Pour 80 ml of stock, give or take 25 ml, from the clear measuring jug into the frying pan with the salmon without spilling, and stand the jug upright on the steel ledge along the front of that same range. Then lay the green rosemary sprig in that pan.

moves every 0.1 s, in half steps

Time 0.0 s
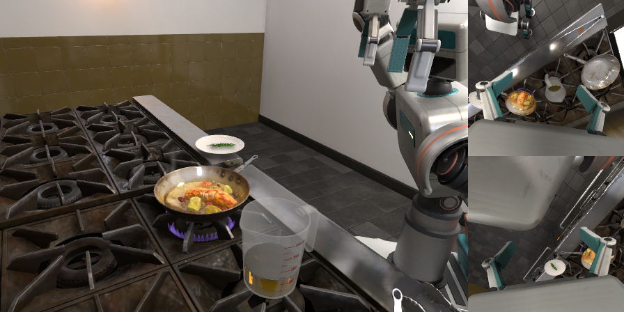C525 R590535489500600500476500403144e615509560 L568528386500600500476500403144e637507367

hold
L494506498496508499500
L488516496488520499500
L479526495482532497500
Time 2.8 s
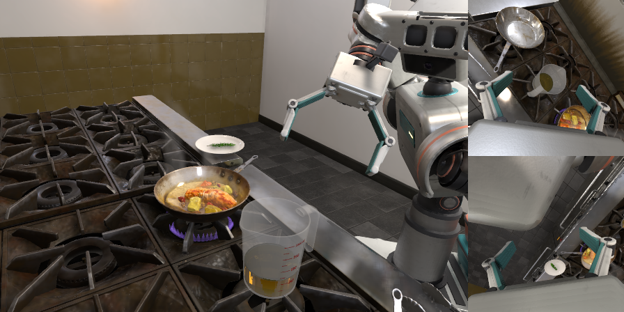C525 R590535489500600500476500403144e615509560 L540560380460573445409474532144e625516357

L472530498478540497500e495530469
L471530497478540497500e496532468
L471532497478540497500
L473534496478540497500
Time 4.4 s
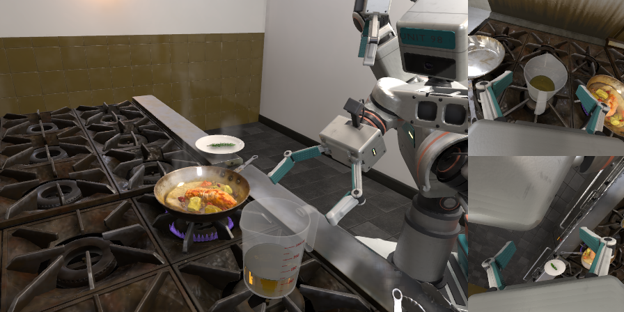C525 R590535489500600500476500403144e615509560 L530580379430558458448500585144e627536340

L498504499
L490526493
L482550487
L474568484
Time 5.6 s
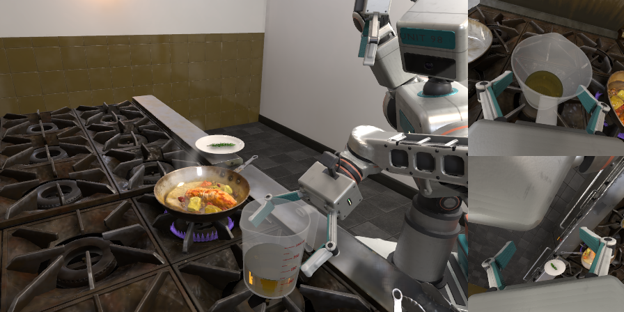C525 R591535489500600500476500403144e615509560 L521603374431558458448500585144e617545337

hold
hold
L500500500500500500460
L500500500500500500460
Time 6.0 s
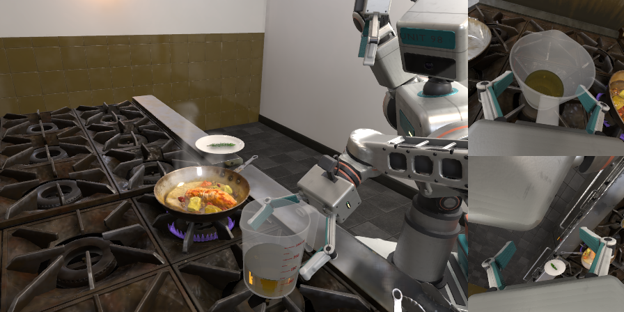C525 R591535489500600500476500403144e615509560 L521604374430558458448500585142e616546337

L500500500500500500460
L500500500500500500460
L500500500500500500490
L500500500500500500490
L500494500500500500490
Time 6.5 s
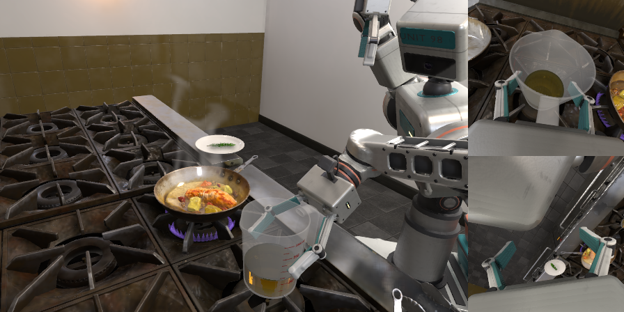C525 R590535489500600500476500403144e615509560 L521604374431558458448500585110e616546336

L500474500
L500448500
L499426502
L502424501
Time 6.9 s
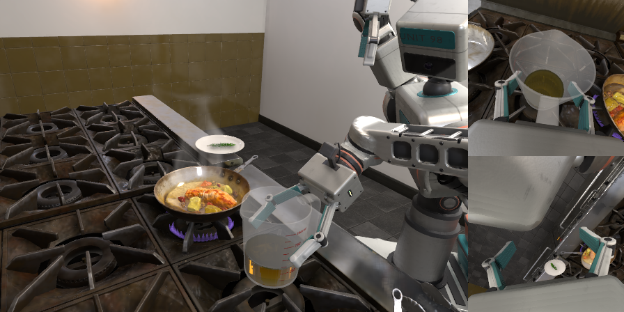C525 R591535489500600500476500403144e615509560 L521596374431559458448500585110e618544337

L502448501
L500472500
hold
hold
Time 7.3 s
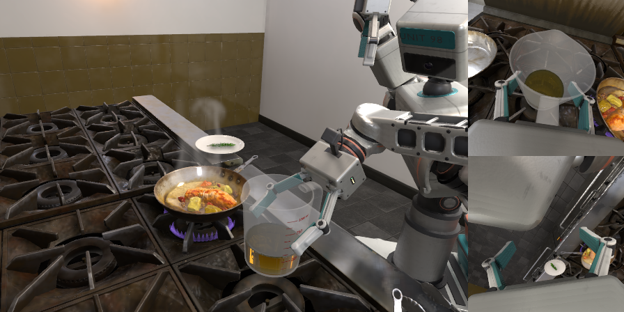C525 R590535489500600500476500403144e615509560 L521592374431558458448500585110e620542338

hold
L498484513501512498500
L495472528501524496500
L493460541502534494500
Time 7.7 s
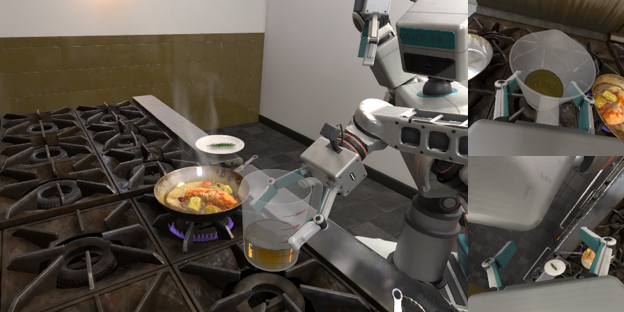C525 R590535489500600500476500403144e615509560 L520589376429560463455501589110e622543337

L492462546500536493500
L491466548501538491500
L488472548501540491500
L487478550502542490500
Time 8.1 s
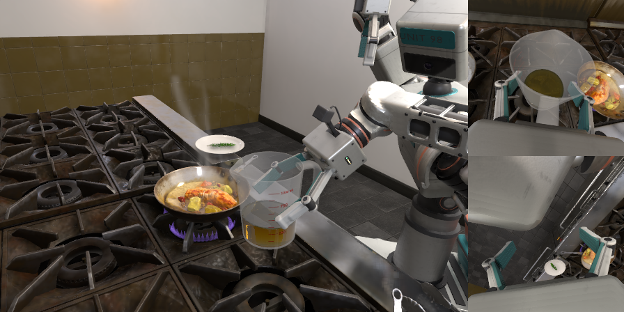C525 R590535489500600500476500403144e615509560 L519584384426564480476502597110e624547335

L486482551501542488500
L485486553501542488500
L484490555501544488500
L484492555501544488500
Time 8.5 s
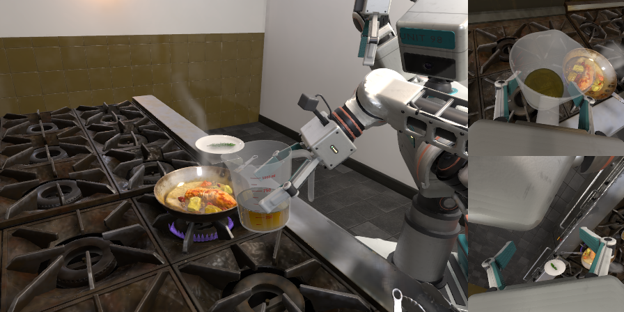C525 R590535489500600500476500403144e615509560 L516582393429570499501502600110e621550334

L483492552500542486500
L483492552499540484500
L482492551497538483500
L483494549497534483500
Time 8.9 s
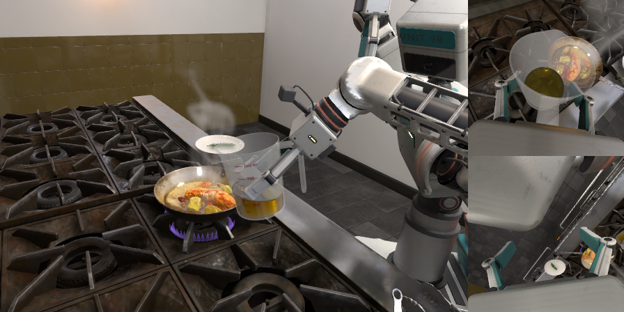C525 R590535489500600500476500403144e615509560 L513581402437577514524502597110e615549336

L481494548495532482500
L481494548494530481500
L480496547492528480500
L478496546491524479500
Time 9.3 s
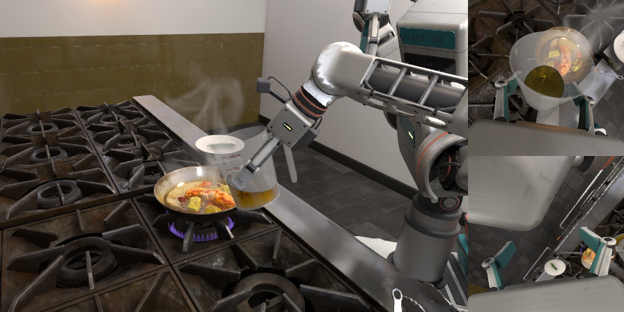C525 R590535489500600500476500403144e615509560 L509581410450584521541501591110e608539342

L477498543491522479500
L479498541489520478500
L480500539489518478500
L480502535488514479500
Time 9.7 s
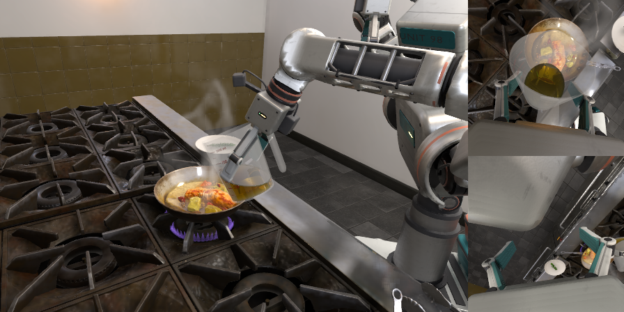C525 R590535489500600500476500403144e615509560 L506581416465591520551501586110e599529353

L480504532488512479500
L480504528488510479500
L482504526488510482500
L483504520488506482500e450484560
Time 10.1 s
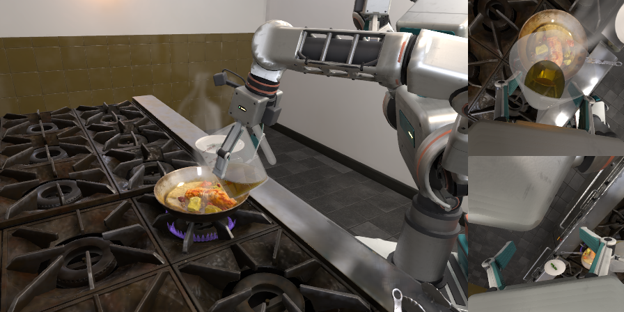C525 R590535489500600500476500403144e615509560 L502582421477596515557500582110e590523365

L486506517487504484500e452492554
L487506515489504485500e453496550
L488506514489504485500e457498548
L489504512490502486500e460502543
